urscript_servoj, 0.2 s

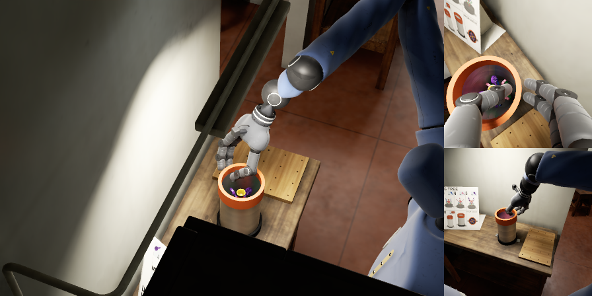R joints 140 38 -110 127 -48 21 -140, 617 5 177, 24 44 -87, 87 -49 0, 22, tips 0 -23 176, 15 21 178, -15 22 178. Torso joints 457. Camera 110 1013 1655, 30 -56 -78, -87 -49 2
servoj([2.4370, 0.6674, -1.9259, 2.2191, -0.8320, 0.3616, -2.4409])
rq_move(218)
set_thumb([0.000, -0.023, 0.176])
set_index([0.015, 0.021, 0.178])
set_middle([-0.015, 0.022, 0.178])
set_torso([0.457])

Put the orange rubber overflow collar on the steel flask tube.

servoj([2.4521, 0.6654, -1.9314, 2.2128, -0.8273, 0.3758, -2.4392])
rq_move(217)
